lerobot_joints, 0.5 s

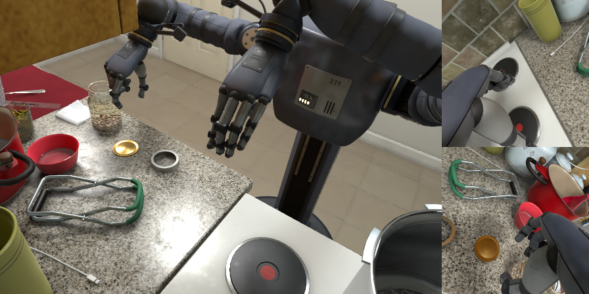R joints 36 91 -12 127 81 -80 40, 430 -376 127, 0 0 -100, 100 -5 0, 34, tips 15 13 120, 15 81 122, 6 44 73, -10 40 65, -21 39 58. L joints 119 12 -82 91 82 -96 78, 508 -37 252, 0 0 -100, -100 0 0, 96, tips 15 12 123, 21 -106 124, 4 -106 125, -13 -107 122, -28 -104 102. Torso joints 619. Camera 887 157 559, -67 -38 -64, -56 83 9
{"right_j1.pos": 35.5, "right_j2.pos": 91.0, "right_j3.pos": -12.1, "right_j4.pos": 126.8, "right_j5.pos": 81.2, "right_j6.pos": -79.8, "right_j7.pos": 40.2, "right_grip.pos": 36, "right_thumb_x.pos": 15.2, "right_thumb_y.pos": 13.3, "right_thumb_z.pos": 120.0, "right_index_x.pos": 15.2, "right_index_y.pos": 81.4, "right_index_z.pos": 121.7, "right_middle_x.pos": 6.2, "right_middle_y.pos": 43.9, "right_middle_z.pos": 72.7, "right_ring_x.pos": -9.9, "right_ring_y.pos": 40.3, "right_ring_z.pos": 65.0, "right_little_x.pos": -21.3, "right_little_y.pos": 39.2, "right_little_z.pos": 58.4, "left_j1.pos": 119.0, "left_j2.pos": 12.1, "left_j3.pos": -81.9, "left_j4.pos": 90.8, "left_j5.pos": 82.1, "left_j6.pos": -96.5, "left_j7.pos": 77.8, "left_grip.pos": 100, "left_thumb_x.pos": 15.0, "left_thumb_y.pos": 12.0, "left_thumb_z.pos": 123.1, "left_index_x.pos": 21.1, "left_index_y.pos": -105.6, "left_index_z.pos": 124.2, "left_middle_x.pos": 4.0, "left_middle_y.pos": -106.2, "left_middle_z.pos": 125.3, "left_ring_x.pos": -12.6, "left_ring_y.pos": -106.9, "left_ring_z.pos": 121.5, "left_little_x.pos": -28.1, "left_little_y.pos": -104.4, "left_little_z.pos": 102.2, "t1.pos": 618.6}

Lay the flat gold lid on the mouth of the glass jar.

{"right_j1.pos": 32.3, "right_j2.pos": 76.3, "right_j3.pos": -19.1, "right_j4.pos": 123.7, "right_j5.pos": 62.7, "right_j6.pos": -80.6, "right_j7.pos": 42.3, "right_grip.pos": 45, "right_thumb_x.pos": 13.2, "right_thumb_y.pos": 7.3, "right_thumb_z.pos": 119.0, "right_index_x.pos": 15.2, "right_index_y.pos": 86.8, "right_index_z.pos": 120.5, "right_middle_x.pos": 6.5, "right_middle_y.pos": 43.8, "right_middle_z.pos": 74.6, "right_ring_x.pos": -9.9, "right_ring_y.pos": 40.1, "right_ring_z.pos": 66.3, "right_little_x.pos": -21.3, "right_little_y.pos": 39.2, "right_little_z.pos": 59.7, "left_j1.pos": 119.0, "left_j2.pos": 12.0, "left_j3.pos": -81.9, "left_j4.pos": 90.7, "left_j5.pos": 82.2, "left_j6.pos": -96.5, "left_j7.pos": 77.7, "left_grip.pos": 100, "left_thumb_x.pos": 15.0, "left_thumb_y.pos": 12.0, "left_thumb_z.pos": 123.1, "left_index_x.pos": 21.1, "left_index_y.pos": -105.6, "left_index_z.pos": 124.2, "left_middle_x.pos": 4.0, "left_middle_y.pos": -106.2, "left_middle_z.pos": 125.3, "left_ring_x.pos": -12.6, "left_ring_y.pos": -106.9, "left_ring_z.pos": 121.5, "left_little_x.pos": -28.1, "left_little_y.pos": -104.4, "left_little_z.pos": 102.2, "t1.pos": 618.6}
